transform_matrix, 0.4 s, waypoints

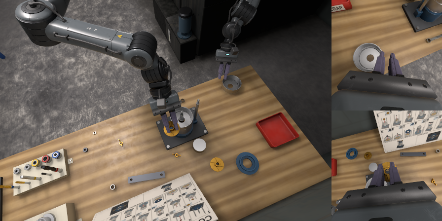R 678 -125 225, 64 -3 -76, -5 -100 0, 19. L 480 221 74, 55 -32 -77, -51 -86 0, 16. Base. Camera 884 -183 821, -42 9 -90, 36 93 -7
right matrix: 0.763 -0.045 0.645 0.678 -0.035 -0.999 -0.029 -0.125 0.645 -0.001 -0.764 0.225; gripper: 0.019
left matrix: 0.661 -0.506 0.554 0.480 -0.388 -0.863 -0.324 0.221 0.642 -0.001 -0.767 0.074; gripper: 0.016
base: 0.000 0.000 0.000

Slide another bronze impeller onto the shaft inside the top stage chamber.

right matrix: 0.763 -0.003 0.647 0.627 -0.004 -1.000 0.000 -0.062 0.647 -0.002 -0.763 0.225; gripper: 0.000
left matrix: 0.661 -0.505 0.555 0.475 -0.388 -0.863 -0.323 0.235 0.642 -0.002 -0.767 0.069
